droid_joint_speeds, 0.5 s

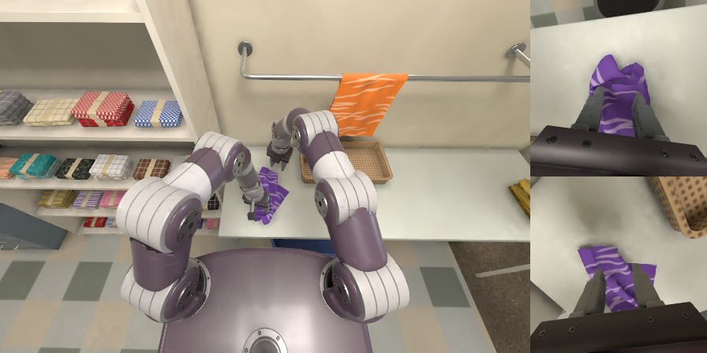R joints -15 64 8 67 1 38 -142, 559 -56 113, 3 2 -100, -41 -91 -3, 40. L joints -23 32 62 71 36 14 -29, 382 17 53, 1 -16 -99, 29 95 -15, 43. Torso joints 815. Base. Head 0 57. Camera 13 0 877, 54 0 -84, 0 -100 0

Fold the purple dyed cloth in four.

[0.15, -0.21, 0.14, 0.29, 0.03, -0.18, 0.45, 0.61, 0.14, -0.15, 0.02, 0.11, -0.41, 0.03, -0.41, 0.58, 0.000, 0.000, 0.000, 0.000, 0.00, 0.00]
